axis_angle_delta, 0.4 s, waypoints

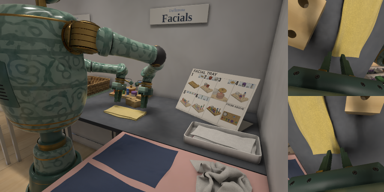R 468 -250 49, -26 0 -96, 96 -1 -26, 26. L 465 -44 52, -26 1 -96, -96 1 26, 26. Base. Camera -417 -748 448, 83 47 -31, 49 -87 1

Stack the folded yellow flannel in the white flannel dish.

right position: -0.7 0.0 2.9; rotation: -0.11 -0.08 -0.99 17.9; gripper: 2.9
left position: -0.6 2.6 4.8; rotation: -0.07 -1.00 0.01 3.3
base: 0.0 0.0 0.0
